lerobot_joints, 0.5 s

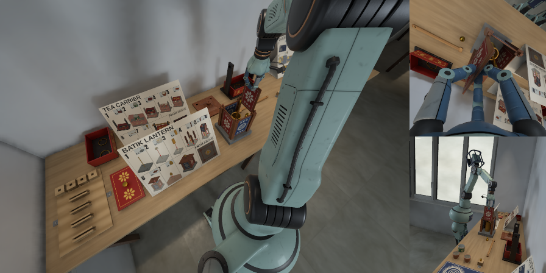R joints 39 17 97 0 59 -126, 383 -316 1117, 1 -7 -100, 5 100 -7, 1, tips 0 -12 146, 5 4 145, -6 4 145. Torso joints 311. Base. Head -32 57. Camera 28 173 1550, 46 -29 -84, -53 -85 0
{"j1.pos": 38.7, "j2.pos": 17.0, "j3.pos": 96.9, "j4.pos": 0.4, "j5.pos": 59.2, "j6.pos": -125.8, "grip.pos": 1, "thumb_x.pos": 0.0, "thumb_y.pos": -11.8, "thumb_z.pos": 146.2, "index_x.pos": 5.4, "index_y.pos": 4.1, "index_z.pos": 145.4, "middle_x.pos": -6.3, "middle_y.pos": 4.4, "middle_z.pos": 145.5, "t1.pos": 311.3, "forward.pos": 0.0, "left.pos": 0.0, "turn_left.pos": 0.0, "pan.pos": -32.0, "tilt.pos": 57.3}

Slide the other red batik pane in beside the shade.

{"j1.pos": 38.3, "j2.pos": 21.8, "j3.pos": 102.4, "j4.pos": 0.4, "j5.pos": 48.9, "j6.pos": -125.5, "grip.pos": 0, "thumb_x.pos": 0.0, "thumb_y.pos": -2.3, "thumb_z.pos": 141.7, "index_x.pos": -4.7, "index_y.pos": -2.6, "index_z.pos": 138.3, "middle_x.pos": 3.4, "middle_y.pos": -1.9, "middle_z.pos": 139.3, "t1.pos": 311.3, "forward.pos": 0.1, "left.pos": -0.1, "turn_left.pos": 0.0, "pan.pos": -31.9, "tilt.pos": 57.2}
